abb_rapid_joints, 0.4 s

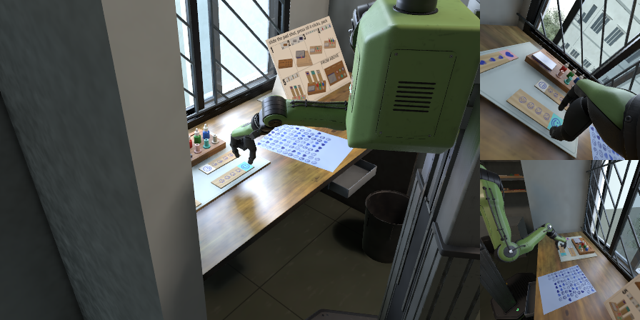R joints -17 31 119 -74 49, 388 -340 815, -1 -4 -100, 84 -54 2, 23, tips 15 20 124, 15 73 125, 6 43 74, -10 40 66. Torso joints 740. Base. Camera 215 737 1552, 14 -81 -57, -99 -16 -2
MoveAbsJ [-16.7,30.7,118.6,-73.8,48.7], vmax, fine, tool0;
g_MoveTo 22.7;
Set_thumb [15.2,20.4,124.3];
Set_index [15.3,73.1,125.3];
Set_middle [6.2,43.2,73.6];
Set_ring [-9.8,40.3,65.6];
Set_torso [739.6];
Set_base [0.0,0.0,0.0];

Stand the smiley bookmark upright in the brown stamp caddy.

MoveAbsJ [-14.6,29.1,113.3,-71.7,48.8], vmax, fine, tool0;
g_MoveTo 25.7;
Set_thumb [15.1,18.6,124.2];
Set_index [15.2,75.7,125.2];
Set_middle [6.2,43.3,74.4];
Set_ring [-9.8,39.8,66.5];
